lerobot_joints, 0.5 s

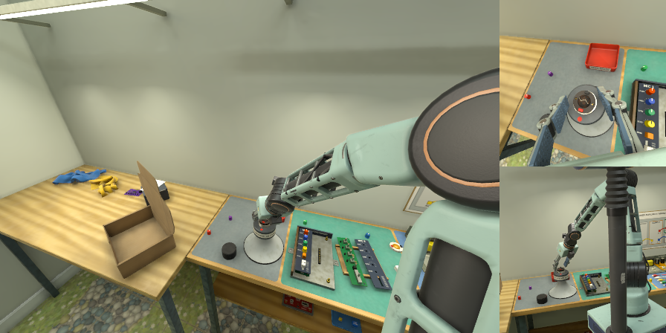R joints 33 15 50 127 -66 13 -119, 548 106 174, 59 12 -80, 20 -98 0, 62. Torso joints 328. Camera 11 139 673, 88 4 -47, 5 -100 0
{"j1.pos": 33.3, "j2.pos": 15.2, "j3.pos": 49.7, "j4.pos": 127.0, "j5.pos": -65.7, "j6.pos": 12.7, "j7.pos": -118.9, "grip.pos": 45, "t1.pos": 328.5}

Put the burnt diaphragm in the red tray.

{"j1.pos": 31.8, "j2.pos": 15.3, "j3.pos": 48.0, "j4.pos": 127.1, "j5.pos": -67.8, "j6.pos": 12.2, "j7.pos": -116.9, "grip.pos": 30, "t1.pos": 328.5}
